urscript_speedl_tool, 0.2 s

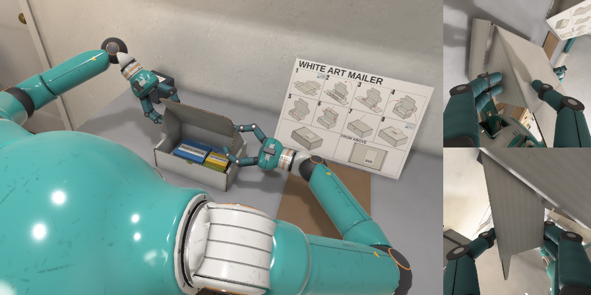R 59 558 654, -89 2 45, -35 60 -72, 50, tips 0 -38 145, 12 29 145, -12 29 145. L -126 540 751, 68 67 -31, 70 -71 -2, 49, tips 0 34 145, 12 -33 146, -12 -33 146. Base. Camera 1503, 3 67 75, 100 -5 0

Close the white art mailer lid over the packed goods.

speedl(in_tool([0.000, 0.000, 0.000, 0.00, 0.00, 0.00]), a=5) # right
rq_move(183) # right
set_thumb([0.000, 0.000, 0.000]) # right
set_index([0.000, 0.000, 0.000]) # right
set_middle([0.000, 0.006, 0.003]) # right
speedl(in_tool([0.000, 0.000, 0.000, 0.00, 0.00, 0.00]), a=5) # left
rq_move(156) # left
set_thumb([0.000, 0.000, 0.000]) # left
set_index([0.000, 0.000, 0.000]) # left
set_middle([0.000, 0.000, 0.000]) # left
set_base([0.000, 0.000, 0.00])
